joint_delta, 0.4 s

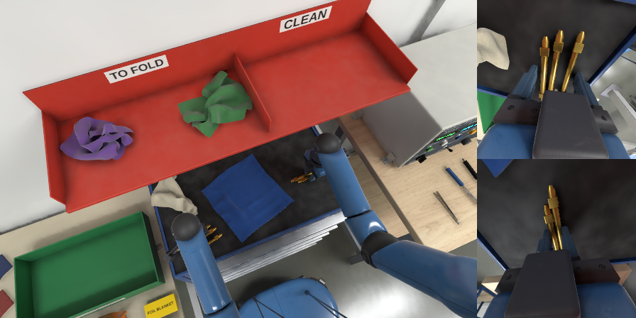R joints 1 16 86 0 -102 -93, 534 -225 15, 0 1 -100, 100 4 0, 22. L joints 3 4 103 0 -106 -79, 455 237 17, 0 0 -100, -97 -24 0, 72. Torso joints 841. Base. Camera 238 157 991, 42 -14 -90, -37 -93 -2

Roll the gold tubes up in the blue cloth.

R500500500500500500478 L500499496500506500460
